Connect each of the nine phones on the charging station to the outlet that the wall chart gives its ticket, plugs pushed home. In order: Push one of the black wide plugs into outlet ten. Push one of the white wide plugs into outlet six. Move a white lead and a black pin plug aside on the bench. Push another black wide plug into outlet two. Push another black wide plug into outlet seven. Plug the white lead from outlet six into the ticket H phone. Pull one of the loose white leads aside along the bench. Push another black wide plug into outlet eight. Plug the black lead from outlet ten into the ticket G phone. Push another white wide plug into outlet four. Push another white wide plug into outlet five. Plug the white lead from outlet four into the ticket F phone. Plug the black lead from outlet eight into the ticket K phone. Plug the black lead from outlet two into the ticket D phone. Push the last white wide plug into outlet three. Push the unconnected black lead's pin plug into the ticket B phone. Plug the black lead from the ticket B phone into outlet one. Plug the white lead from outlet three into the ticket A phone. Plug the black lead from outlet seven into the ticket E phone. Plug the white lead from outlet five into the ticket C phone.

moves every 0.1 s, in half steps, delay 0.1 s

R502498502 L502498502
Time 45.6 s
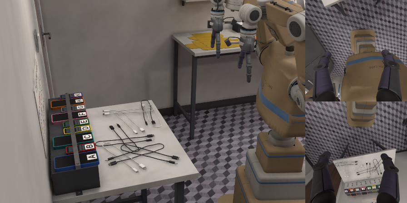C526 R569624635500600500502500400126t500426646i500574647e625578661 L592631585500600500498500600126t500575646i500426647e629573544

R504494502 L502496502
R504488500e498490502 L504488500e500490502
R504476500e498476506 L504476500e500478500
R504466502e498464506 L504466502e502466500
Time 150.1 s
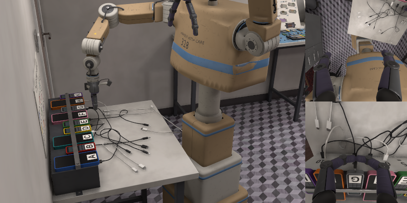C526 R428691626497600499528500404000t500492630i500506631e449590667 L526576554500600500447500585126t500575646i500426647e583517541

R492490498498500502500t500509494i500485490
R490490496t500511492i500482487
R488490496t500513491i500480485
R488492496t500514490i500478483
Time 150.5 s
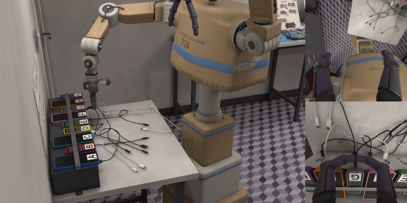C526 R427691626497600499528500404000t500492630i500506631e449590666 L526576554500600500447500585126t500575646i500426647e583517541

R486490494t500516488i500476480
R484492494t500517487i500474479
R482492494
R484492494
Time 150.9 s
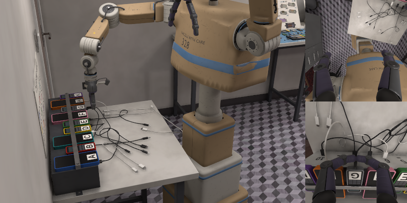C526 R426690625497600499528500404000t500492630i500507631e449590665 L526576554500600500447500585126t500575646i500426647e583517541

hold
hold
hold
R496496498i500474478
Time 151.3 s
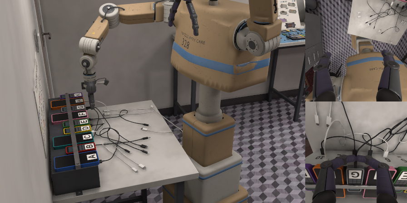C526 R426690625497600499528500404000t500492631i500507632e449590665 L526576554500600500447500585126t500575646i500426647e583517541

R502496500t500514489i500478482
R504498500t500504495i500491492
R504494500t500494500i500505498
R508478502500500500500t500492500i500509499
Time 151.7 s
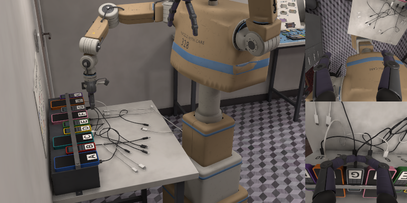C526 R426691625497600499528500404000t500492630i500506631e449590666 L526576554500600500447500585126t500575646i500426647e583517541

R514462508t500492501i500510500
R522464534500504500500i500507501e500472540
R526474566500508500500t500499500i500502501e504474564
R527482590500510500500e509488586
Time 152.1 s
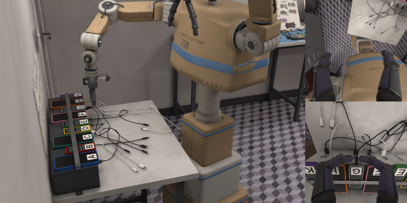C526 R428684630496600499526500403015t500484631i500515630e449584676 L526576554500600500447500585126t500575646i500426647e583517541

R527488606500512500500e517492600
R527492610500514500500e527508606
R527494612500516498500e537516606
R527492612502518498500
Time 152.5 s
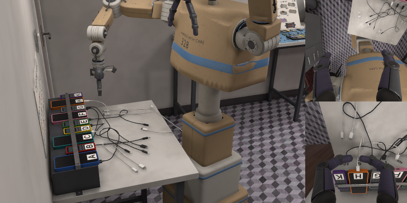C526 R434683653496600499516499401014t500484630i500515631e455585700 L526576554500600500447500585126t500575646i500426647e583517541

R525490610502518500500
R525490612502518500500
R525490612500516500500
R525488610500516500500
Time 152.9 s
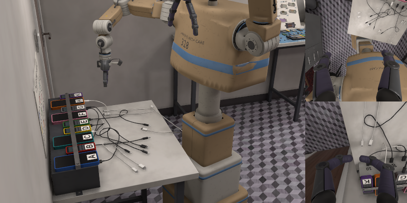C526 R438681678496600499503499400014t500484630i500515631e469588721 L526576554500600500447500585126t500575646i500426647e583517541

R525488610502516500500
R523488602502514500500
R521488590502510500500
R517488570502508500500e546502528
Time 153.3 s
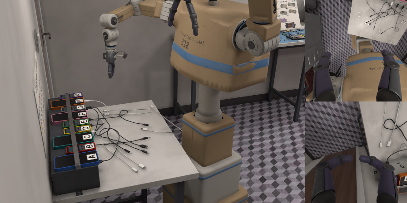C526 R443679701496600499492499400014t500484630i500515631e486592734 L526576554500600500447500585126t500575646i500426647e583517541

R514490548e528492516
R508492524502502500500
hold
hold
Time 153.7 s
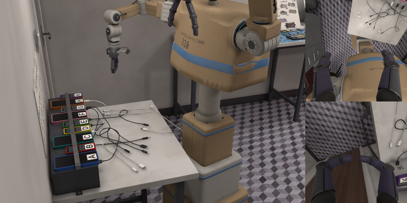C526 R445678710496600500489499401014t500484630i500515631e490591736 L526576554500600500447500585126t500575646i500426647e583517541

hold
B500501501
B500508510
B500521527
